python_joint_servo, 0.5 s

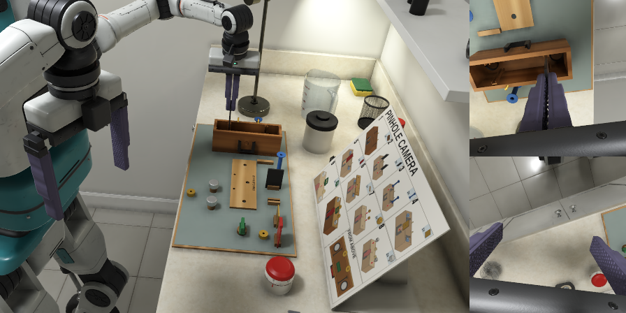R joints 131 48 -87 113 -49 108 -90, 312 -195 332, 0 0 -100, 29 96 0, 128. L joints 110 72 -99 109 94 -103 137, 403 400 159, -2 12 -99, -98 -19 -1, 3. Torso joints 362. Base. Camera 612 -649 789, -14 79 -60, 97 23 8
right.servo_j([2.294, 0.843, -1.517, 1.980, -0.861, 1.889, -1.575])
right.gripper.move(0.128)
left.servo_j([1.927, 1.258, -1.735, 1.898, 1.642, -1.789, 2.389])
left.gripper.move(0.003)
torso.move(0.362)
base.move(0.000, 0.000, 0.000)

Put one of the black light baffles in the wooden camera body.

left.servo_j([1.898, 1.260, -1.744, 1.908, 1.623, -1.756, 2.395])
left.gripper.move(0.000)
